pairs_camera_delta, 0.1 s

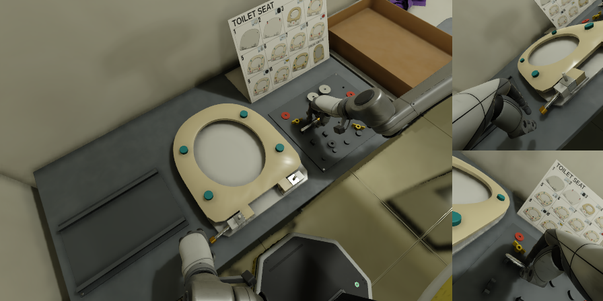R 309 -100 810, 2 43 90, -55 -75 37, 0, tips 17 40 134, 17 60 136, 7 47 74, -11 43 65. L -57 263 605, 4 46 89, 44 79 -43, 5, tips 16 -35 135, 17 -65 135, 7 -47 80, -11 -43 71. Base. Camera 711, -4 -46 -89

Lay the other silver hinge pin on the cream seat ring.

R: position x=+0 y=-1 z=-1 grip=+1 thumb thumb_x=+1 thumb_y=+14 thumb_z=-5 index index_x=+3 index_y=-15 index_z=-6 middle middle_x=+0 middle_y=+0 middle_z=-3 ring ring_x=+0 ring_y=+1 ring_z=-3 | L: position x=+0 y=+0 z=+0 thumb thumb_x=+0 thumb_y=+0 thumb_z=+0 index index_x=+0 index_y=+0 index_z=+0 middle middle_x=+0 middle_y=+0 middle_z=+0 ring ring_x=+0 ring_y=+0 ring_z=+0
